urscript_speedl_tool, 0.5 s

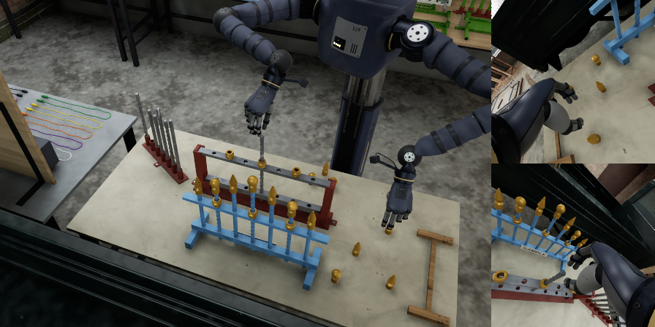R 39 880 1028, -5 100 -6, -60 -8 -79, 25, tips 15 27 125, 24 67 125, 7 67 126, -10 40 66, -22 40 59. L 457 1109 835, 0 100 1, 31 0 95, 40, tips 15 -19 124, 24 -74 125, 6 -74 125, -10 -40 66, -21 -39 59. Base. Camera 1252, -1 71 70, 100 1 0

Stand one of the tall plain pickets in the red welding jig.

speedl(in_tool([-0.211, 0.056, -0.005, 0.00, -0.01, 0.03]), a=5) # right
rq_move(187) # right
set_thumb([0.000, 0.000, 0.000]) # right
set_index([0.000, 0.000, 0.000]) # right
set_middle([0.000, 0.000, 0.000]) # right
set_ring([0.000, 0.000, 0.000]) # right
set_little([0.000, 0.000, 0.000]) # right
speedl(in_tool([0.000, 0.000, 0.000, 0.00, 0.00, 0.00]), a=5) # left
rq_move(148) # left
set_thumb([0.000, 0.000, 0.000]) # left
set_index([0.000, 0.000, 0.000]) # left
set_middle([0.000, 0.000, 0.000]) # left
set_ring([0.000, 0.000, 0.000]) # left
set_little([0.000, 0.000, 0.000]) # left
set_base([0.000, 0.000, 0.000])
